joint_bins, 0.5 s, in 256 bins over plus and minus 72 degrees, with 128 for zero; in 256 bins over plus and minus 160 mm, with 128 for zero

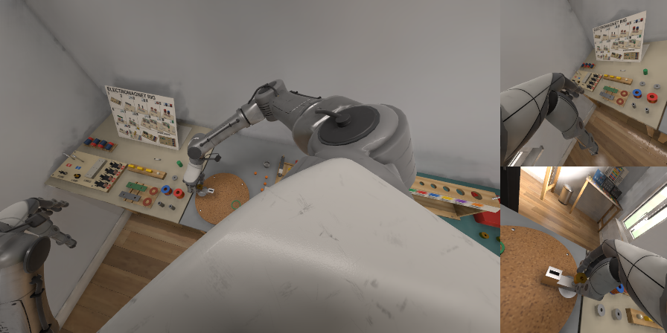R joints 51 41 -85 92 96 -40 -63, 508 -94 83, 1 1 -100, -31 95 1, 20, tips 16 33 134, 26 68 136, 7 69 135, -11 47 60. L joints 19 30 -20 144 19 -115 43, 498 235 392, 0 0 -100, -100 0 0, 104, tips 9 10 133, 25 -112 135, 6 -113 135, -11 -113 131. Torso joints 939. Base. Head -44 60. Camera 104 -46 841, 36 -35 -87, -69 -72 0

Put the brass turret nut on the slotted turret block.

127 126 128 124 129 127 125 11 128 128 128 128 128 128 128 128 128 128 128 128 128 128 128 128 128 128 128 255 128 128 128 128 128 128 128 128 128 128 128 128 128 128 128 128 128 128
